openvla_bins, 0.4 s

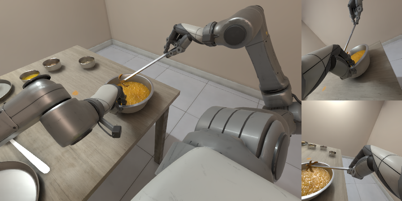R 63 -174 535, -51 47 73, -43 -87 26, 0, tips 17 43 134, 18 60 135, 7 48 68, -11 46 61. L -106 19 522, 10 34 93, -21 92 -32, 0, tips 17 -41 134, 25 -55 135, 5 -55 134, -11 -59 132. Camera 446, 0 -70 -71

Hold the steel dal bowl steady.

119 156 150 131 134 132 0 128 128 128 128 128 128 128 128 128 128 128 128 128 128 128 128 128 128 0 128 129 128 128 128 128 128 128 128 128 128 128
